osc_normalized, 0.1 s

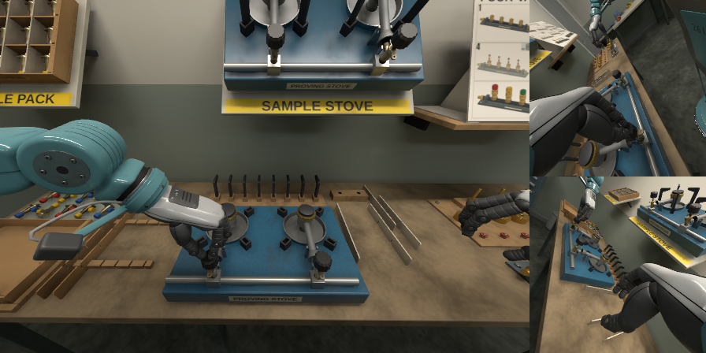R 406 -386 184, 18 20 -96, 64 72 27, 45, tips 15 17 124, 22 76 125, 4 77 125. L 405 100 155, 1 0 -100, -26 97 0, 3, tips 15 -35 125, 22 -52 126, 4 -55 125. Base. Head 0 33. Camera 212 0 437, 84 0 -54, 0 -100 0

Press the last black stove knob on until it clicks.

[0.000, 0.000, 0.000, 0.000, 0.000, 0.000, 0.06, 0.000, 0.000, 0.000, 0.000, 0.000, 0.000, 0.000, 0.000, 0.000, -0.002, 0.000, -0.022, 0.000, 0.000, 0.000, 1.00, 0.002, -0.026, -0.008, -0.006, 0.021, -0.007, 0.000, 0.000, 0.000, 0.000, 0.000, 0.000, 0.000, 0.000]
